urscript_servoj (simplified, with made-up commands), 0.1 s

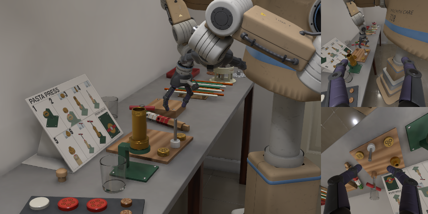R joints 98 30 -129 130 -74 -22 164, 290 -322 1089, 12 -26 -96, 92 40 1, 61, tips 0 -39 146, 0 38 146. L joints 71 52 -49 96 -83 52 123, 321 173 1360, -33 -87 -38, -93 37 -6, 126, tips 0 75 146, 0 -74 147. Torso joints 758. Base. Camera 662 1151 1583, -20 -93 -31, -98 21 0
right: servoj([1.7131, 0.5309, -2.2567, 2.2614, -1.2863, -0.3777, 2.8595])
right: rq_move(132)
right: set_thumb([0.000, -0.039, 0.146])
right: set_index([0.000, 0.038, 0.146])
left: servoj([1.2330, 0.9077, -0.8513, 1.6834, -1.4476, 0.9124, 2.1428])
left: rq_move(0)
left: set_thumb([0.000, 0.075, 0.146])
left: set_index([0.000, -0.074, 0.147])
set_torso([0.758])
set_base([0.000, 0.000, 0.0000])

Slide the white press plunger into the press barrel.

right: servoj([1.6583, 0.5628, -2.2907, 2.2434, -1.2673, -0.4496, 2.8167])
right: rq_move(133)
left: servoj([1.2333, 0.9066, -0.8534, 1.6808, -1.4481, 0.9119, 2.1405])
set_base([0.000, 0.000, 0.0005])
